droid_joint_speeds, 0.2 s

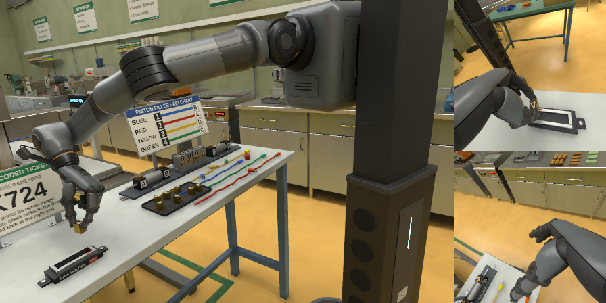R joints -1 67 22 124 -115 83 -76, 501 -293 348, 43 60 -68, 49 -78 -38, 96, tips 17 -13 122, 29 106 123, 6 107 125, -18 107 121. L joints -1 84 -22 71 94 -103 -141, 237 683 99, -22 30 -93, 64 76 9, 6, tips 17 -32 123, 25 -64 125, 6 -45 64, -14 -43 57. Torso joints 741. Base. Camera -502 706 445, 82 -49 -30, -53 -84 -8

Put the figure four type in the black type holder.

[0.00, 0.00, 0.00, 0.00, 0.00, 0.00, 0.00, 0.00, 0.000, 0.000, 0.000, 0.000, 0.000, 0.000, 0.000, 0.000, 0.000, 0.000, 0.000, 0.000, 0.00, -0.09, -0.16, -0.42, -0.36, 0.21, -0.92, 1.00, 0.000, 0.000, 0.000, 0.000, 0.000, 0.000, 0.000, 0.000, 0.000, 0.000, 0.000, 0.000, 0.000, 0.000, 0.000, 0.00]
